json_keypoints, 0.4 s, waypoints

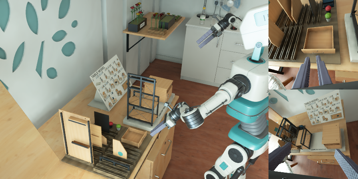R 505 -72 503, 38 65 -66, 35 -76 -55, 128. L 380 486 97, 44 51 -74, 60 -78 -17, 19. Base. Camera -529 1500 1248, 62 -58 -52, -67 -74 2
{"right": {"points": [459.5, -149.5, 582.3, 478.8, -15.3, 543.6, 530.6, -127.7, 462.5]}, "left": {"points": [326.9, 425.2, 185.3, 391.8, 470.9, 93.2, 368.7, 501.0, 99.9]}, "base": [0.0, 0.0, 0.000]}

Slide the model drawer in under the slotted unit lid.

{"right": {"points": [459.5, -149.4, 582.3, 478.9, -15.2, 543.6, 530.7, -127.6, 462.5]}, "left": {"points": [351.9, 456.6, 197.3, 401.6, 488.0, 90.9, 371.0, 511.4, 90.5]}, "base": [0.1, 0.0, 0.000]}
